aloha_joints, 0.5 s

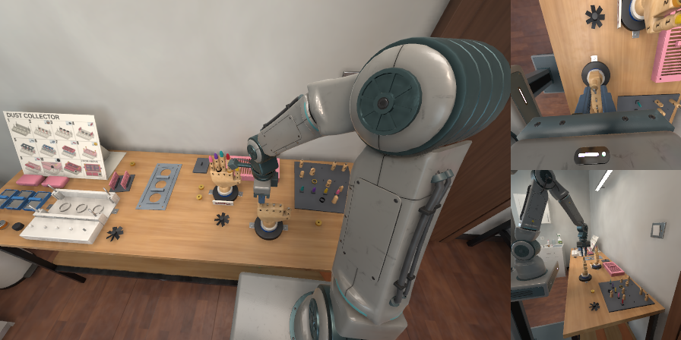R joints -1 17 30 127 -13 39 -51, 394 177 207, 0 0 -100, 100 2 0, 18. Torso joints 555. Base. Camera 2 159 784, 66 7 -75, 10 -99 0
[-0.016, 0.294, 0.531, 2.223, -0.233, 0.675, -0.884, 0.17, 0.555, 0.000, 0.000, 0.000]

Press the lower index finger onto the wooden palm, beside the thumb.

[0.143, 0.337, 0.485, 2.126, -0.230, 0.727, -1.099, 0.17, 0.555, 0.000, 0.000, 0.000]
